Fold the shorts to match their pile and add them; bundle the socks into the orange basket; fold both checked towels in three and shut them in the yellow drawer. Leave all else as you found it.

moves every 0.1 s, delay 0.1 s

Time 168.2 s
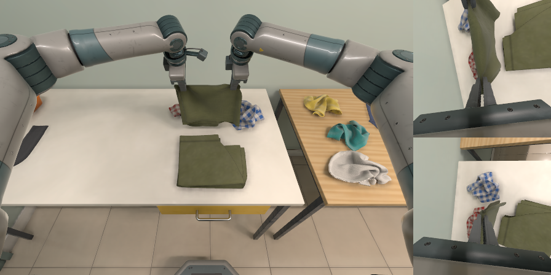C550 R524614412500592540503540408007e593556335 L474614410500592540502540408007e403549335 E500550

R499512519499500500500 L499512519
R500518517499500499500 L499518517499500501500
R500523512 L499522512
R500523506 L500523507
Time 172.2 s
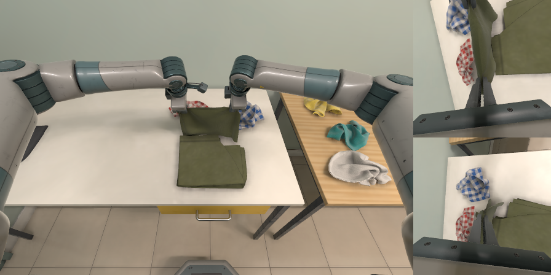C550 R524634398500590544502544410007e600568331 L474634396500590543503543410007e397561332 E500550

R501500474503500500500 L501499474503500500500
R501500474503500500500 L501500474504500500500
R501501474503500500500 L500501474
R501501474504500500500 L500502474503500500500
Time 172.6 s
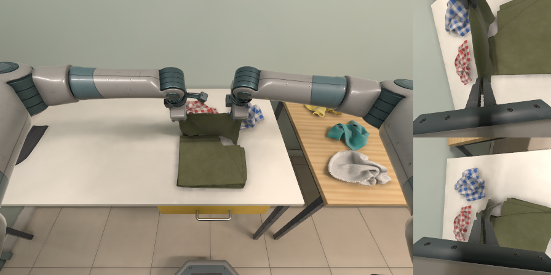C550 R525634388500588548502548412007e605570328 L474634386501588547503547412007e393561330 E500550

R501503474 L501504475503500500500
R501505475503500500500 L501505475503500500500
R501506478503500500500 L501506477503499500500
R501506479503500500500 L500506479503499501500
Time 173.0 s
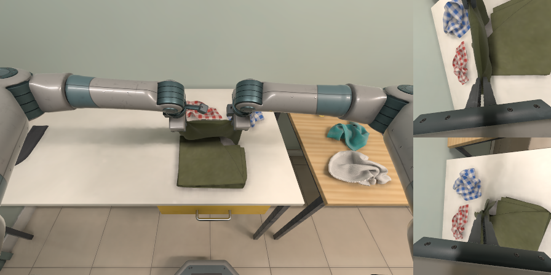C550 R525636380500586551502551414007e608572326 L475636378501586550503550414007e392564329 E500550

R501505483 L500505483
R500504487502500499500 L500504487502500500500
R500502492 L500502492
hold
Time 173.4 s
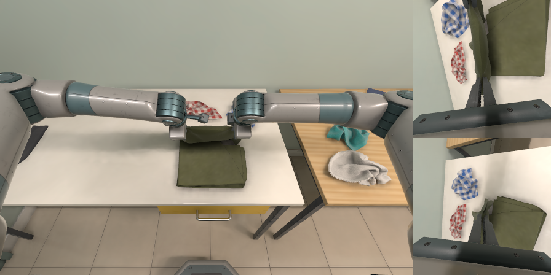C550 R525638375500585553502553415007e608575326 L475638374500585552503552415007e391566329 E500550

R500499498500500500500
hold
hold
hold
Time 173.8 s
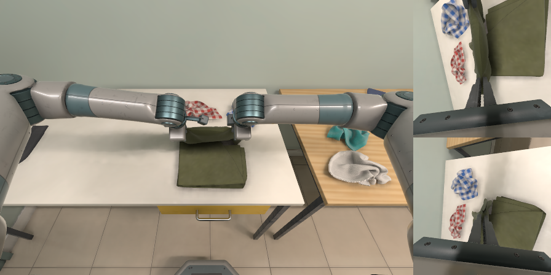C550 R525638375500585553502553415007e609575325 L475638374501585552503552415007e391566329 E500550

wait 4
L500499498
R500501496501500500500 L500501496501500500500
R500503493 L500503493502500501500
R501507489502500500500 L500506490503500501500
R501509486503500500500 L501509486503500500500e503507500
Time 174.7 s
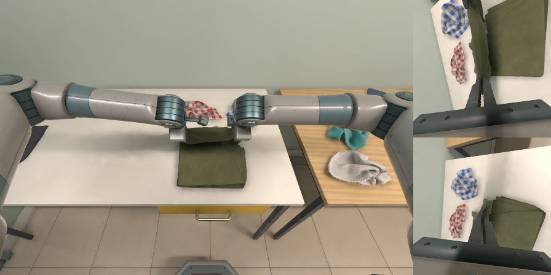C550 R525639374500585553502553415007e609576325 L475639372500585553503553415007e392568329 E500550

R501512484504500500500 L501511484504500500500
R501513482504500500500 L501513482504500500500
R501514481504500500500 L501514481504500501500
R501515480504500500500 L500515481504500501500
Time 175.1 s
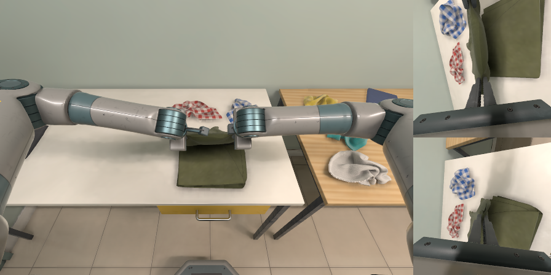C550 R526643369500583556502556417007e610581323 L475643367500582557503557418007e392571329 E500550

R501515481504500500500e499512496 L500515481504500500500
R500515481504500500500e499513496 L500515481504500500500
R500515481504500500500 L500515481
R500515481503500500500 L500516481503500500500
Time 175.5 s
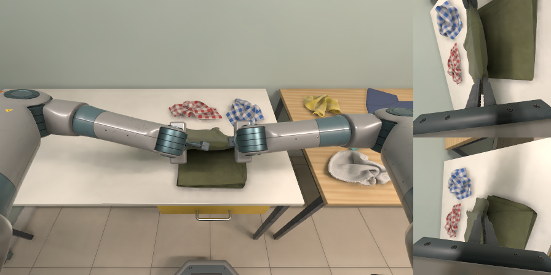C550 R526648363500580560502560420007e610584322 L475648362500580560502560420007e393576328 E500550

R501516481503500500500 L501516481503500500500
R500515482503500500500 L500516481503500500500
R500517481503500499500 L500516481503500500500
R500516482503501500500 L500516482503500500500
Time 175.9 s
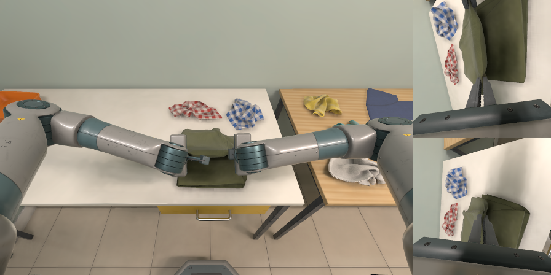C550 R526655357500578563502563422007e610591319 L475655355500578563502563422007e394584326 E500550

R499516482503500500500e493502503 L500517482503500500500
R499516482503500500500e483476520 L500516482503500501500
R499516482e470453535 L500516481503500500500
R500517482e458444540 L500516482
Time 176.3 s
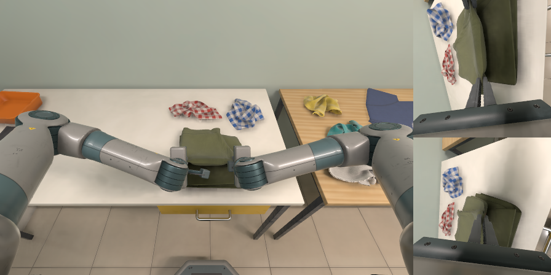C550 R525661351500575566502566425007e604587324 L475661349500576565502565424007e396591324 E500550

R501517482501500500500e448444539 L500517482
R502516482e439450534 L500516482501500500500
R503515483501501499500e437460528 L500516482
R503514485e442472520 L500514484
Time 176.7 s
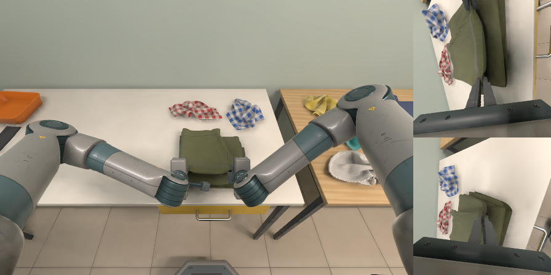C550 R526666345499574567502567426007e591574334 L476666344500575566502566425007e397596323 E500550

R502511487e455484512 L500512487501500500500
R501508490e470491507 L500508491
R501504494e486496503 L500505494
Re494498501
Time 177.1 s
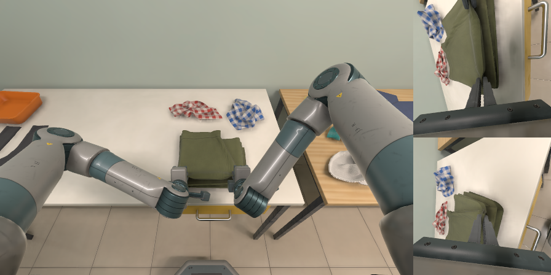C550 R526671341500574568502568426007e574566339 L476671340500574567502567426007e398600321 E500550

hold
R500500498
hold
R500500497499500500500 L500499498
R500500494497500500500 L500499495497499500500
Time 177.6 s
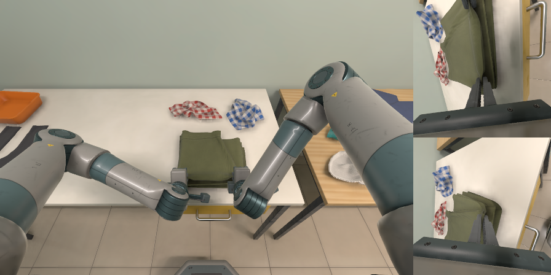C550 R526671341500574567502567426007e572566339 L476671339500574567502567426007e398601321 E500550

R499500490494500500500e511497499 L499499491494499500500
R499500488492500500500e516497498 L498499488492499500500
R498500487491500500500e518499497 L498500488492500500500
R499500490 L499500491494500500500
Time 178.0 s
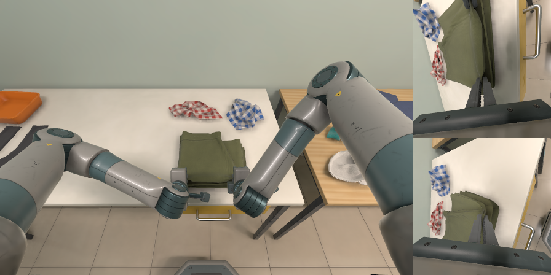C550 R526672338500579562502562421007e576566339 L475671337500578562503562422007e397600321 E500550

hold
hold
hold
hold
hold
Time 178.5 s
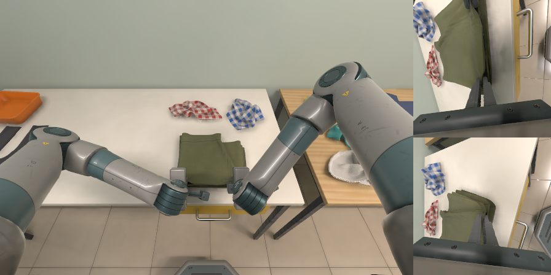C550 R526672336500581559502559419007e577566339 L475671336500581559502559419007e397599321 E500550

R500500499
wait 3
Re507501498 L500499498499500500508
R500499498499499500509e511504497 L500499498499500500510
R500498498e515504497 L499499498499500500509
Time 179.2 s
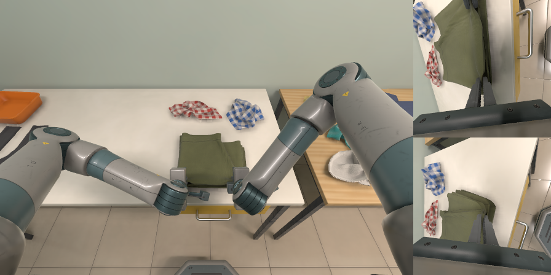C550 R526672336500581559502559419007e578566339 L475672335500581559502559419017e397599321 E500550

R500497498499500500511e515506496 L500498499499500500509
R500496499e514507496 L500498499
R500497499499500500506e514506496 L500497499499500500507
R500497498e513506496
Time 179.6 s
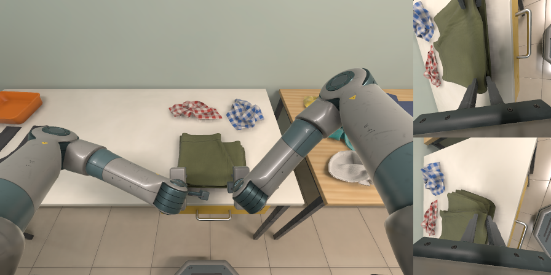C550 R526671336500582557503557418032e583569337 L475671335500582558502558418032e396599321 E500550

Re512506496 L500498499499500500500
hold
hold
hold
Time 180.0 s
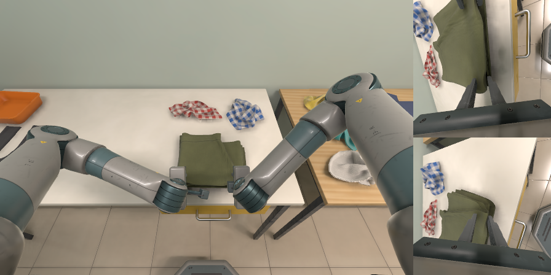C550 R525671336500582557503557418032e586571336 L475671335500582557502557418032e396598321 E500550

R499494495499500500500e509503497 L500494495499500500500
R499489490497500500500e514504495 L500488490498500500500
R499481485495500500500e514498496 L500480484496500500500e500489506
R500476482494500500504e513488498 L500475482494499500505e499486508
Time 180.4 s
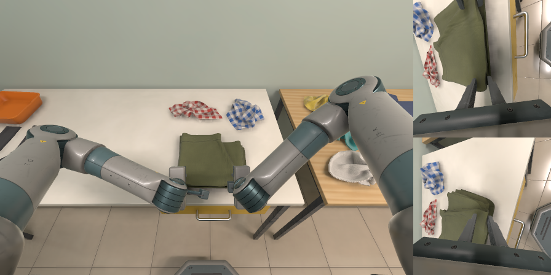C550 R525669334500583555503555417032e588572335 L475669333500583555502555417032e396598321 E500550

R504471485491497499500e522480496 L499471485491497498500e496480507
R509469489489494498506e530470493 L497469491488494497507
R515468495487491496500e535455492 L492468498486491496500
R520468499486489495505 L489468501486489496505
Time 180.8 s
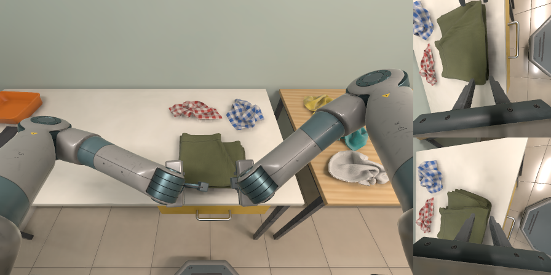C550 R527659330499589546507546411043e595567334 L474659329500589546507546411043e395592324 E500550

R523469504487489495500 L484470506487488496500
R524472507488490496500 L483473509488489496500
R523478509490492497500e535466480 L484478510490492496500
R519484509492494498500e532483481 L488483509492494497500
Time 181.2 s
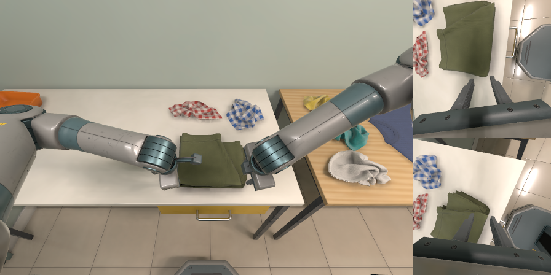C550 R535649331499595532521531407048e606548330 L469649331499595531521531407048e387583323 E500550

R512490505 L492490506
R506495503498498499503 L497495503498498500503
R502498500
R500499500500500500500
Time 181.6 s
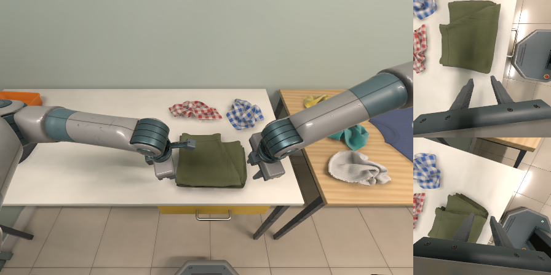C550 R539646333500597526526525407051e614543325 L466646334500597526526525407051e382578322 E500550

R499499499
hold
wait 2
R499500501500497499500 L500500499500498499500
R499500503500493499500 L500500499500496499500
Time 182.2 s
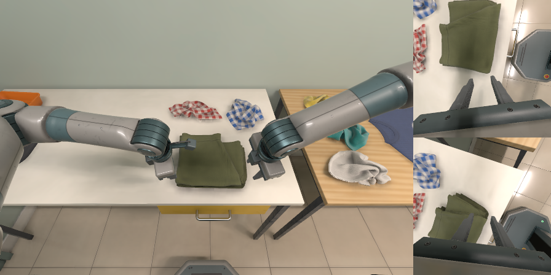C550 R539646333499597526526525407051e615543324 L466646334500597526526525407051e382578322 E500550

R498500506500488498500 L500500500499493499500
R497500508499485498500 L500500500499491499497
R496501511499482497500 L500500500498489499500
R495501512499479497500 L500501500498488498500
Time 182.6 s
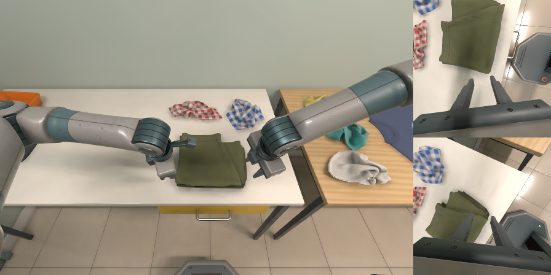C550 R538646336498597525539524411051e614541325 L466646334499597525534524409048e383579322 E500550

R495501513499478497500e500496500 L501501501498487498500
R495501513499477497497e503500499 L501501501498487498500
R495501513498477497497e500501500 L501501501498487498500
R495501513499477497500e496497502 L501501500498486498500
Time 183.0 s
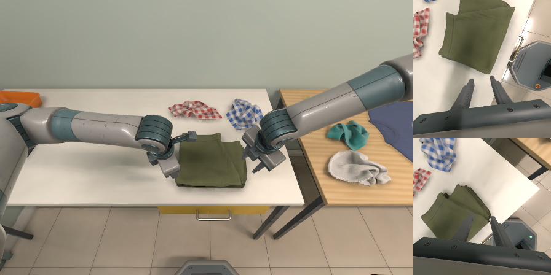C550 R537647341495597523562521424048e614540325 L467647334498598522548520415048e384581322 E500550

R494500513499477497500e494494503 L501501500498486498500
R495501512499478497500e497499502 L501501500498486499500
R495501512499477497500 L501501501498487499500
R495501513499477497500 L501501501498487498500
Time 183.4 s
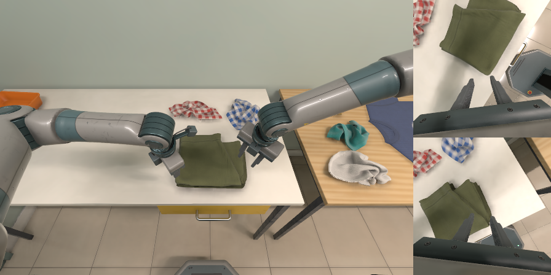C550 R535648345493598520579517441048e613539325 L467648335496598519561517422048e385582322 E500550

R495501513499477497500 L501501501498487498500
R495501513499478497500e494499504 L500501500498486498500
R495501513499478497500e494501504 L500501500498486498500
R496501512499477497500e491500505 L501501500498487498500
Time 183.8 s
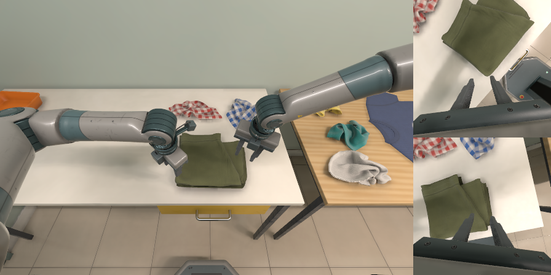C550 R533648350492598516594513468048e610538326 L467648335495599515574514434048e386584322 E500550

R496501512499477497500 L501501500498487498500
R496500512499477497500 L501501501498487498500
R496501513499477497500 L501501501498486498500
R495501513499477497500 L501501501498486498500
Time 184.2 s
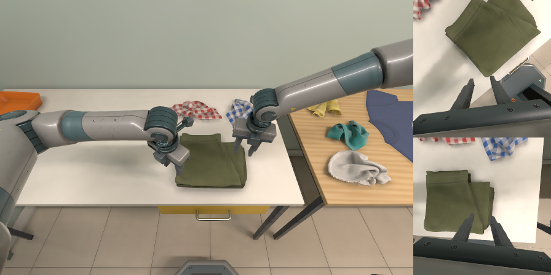C550 R532649355492599512599509495048e607538328 L468649336496599512584510447048e386586321 E500550

R495501513499477497500 L501501500498487499500
R495501512498477497497 L501501500498487499497
R496500512499478497500 L502501500498487498500
R496501512499478497500 L502501501498486498500
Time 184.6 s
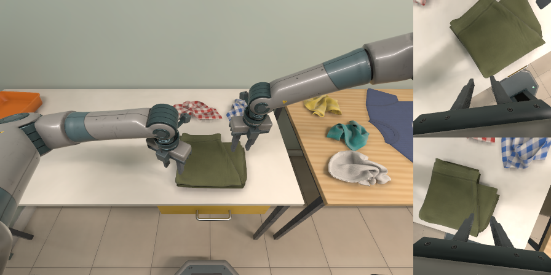C550 R530650360492599507597506522045e603538330 L468650336496600509592507461045e387588321 E500550

R496501512499477497500 L501501501498486498500
R497501513499477497500e485504507 L501501500498486498500
R497501513499477497500 L501501500498487498500
R496501513499477497500 L502501500498487498500
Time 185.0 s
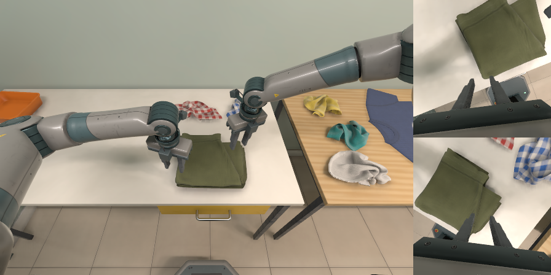C550 R529651364494600504588503548045e598539332 L469650337497600506597504477045e387590320 E500550

R496500512499477497500 L501501501498487498500
R496500513499478497500 L502501501498487498500
R497500512499479497500 L501501501498487499500
R498501511499481497500 L501500500498489499500
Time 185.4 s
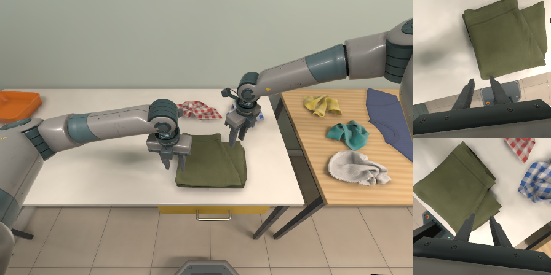C550 R527651369497600501572501570045e594541334 L469651338499600503600502492045e387592320 E500550

R498501508499484498500 L501500500498491499500
R498500506500488499500 L501500500499493499500
hold
R500499501
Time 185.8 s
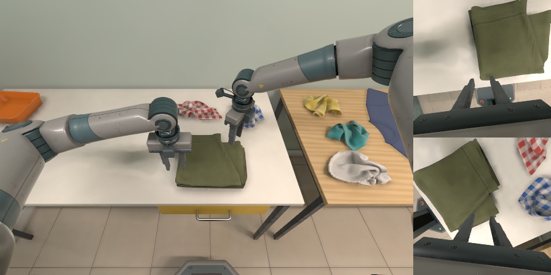C550 R527651372499600500558501582045e592542335 L469651338500600500600500503045e388593319 E500550

hold
hold
hold
B502503502
B505508505
